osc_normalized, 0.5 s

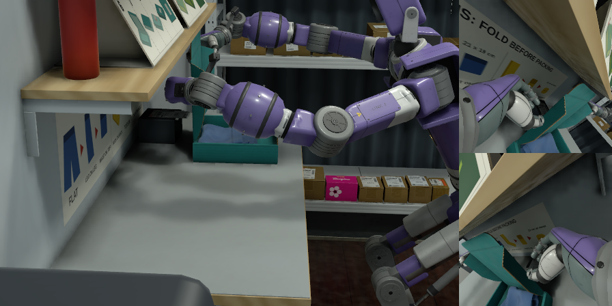R 696 -220 220, -10 89 -45, 99 11 -1, 25, tips 15 26 124, 21 67 125, 4 67 126, -12 68 122. L 693 155 219, -16 -94 -31, -99 17 0, 25, tips 15 -27 124, 21 -67 126, 4 -67 125, -12 -67 122. Base. Camera 468 1906 655, 6 -94 -33, -100 -7 1

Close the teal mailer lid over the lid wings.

[0.000, 0.048, 0.001, 0.000, 0.000, 0.000, 0.48, 0.000, 0.000, 0.000, 0.000, 0.000, 0.000, 0.000, 0.000, 0.000, 0.000, 0.000, 0.000, -0.001, -0.039, 0.006, -0.012, 0.006, 0.011, 0.48, 0.000, 0.000, 0.000, 0.000, 0.000, 0.000, 0.000, 0.000, 0.000, 0.000, 0.000, 0.000, 0.000, 0.000, 0.000]
